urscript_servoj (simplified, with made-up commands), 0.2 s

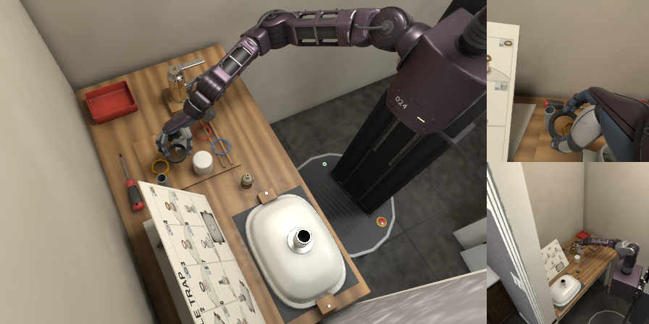R joints 37 59 -41 85 49 -38 68, 600 -343 128, 36 45 -82, 83 -55 6, 47, tips 13 8 104, 20 62 105, 5 73 106, -8 36 47, -18 35 43. Torso joints 698. Camera 791 102 1021, -32 -31 -90, -77 63 6
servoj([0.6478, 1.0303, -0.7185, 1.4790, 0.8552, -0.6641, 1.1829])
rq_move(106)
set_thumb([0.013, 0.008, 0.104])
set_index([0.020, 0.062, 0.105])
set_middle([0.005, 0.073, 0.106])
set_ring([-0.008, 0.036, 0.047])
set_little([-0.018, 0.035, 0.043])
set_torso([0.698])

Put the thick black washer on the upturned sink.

servoj([0.6683, 1.0513, -0.7347, 1.6855, 0.8974, -0.7449, 1.1606])
rq_move(153)
set_thumb([0.012, 0.017, 0.104])
set_index([0.020, 0.063, 0.105])
set_middle([0.005, 0.063, 0.104])
set_little([-0.018, 0.034, 0.044])
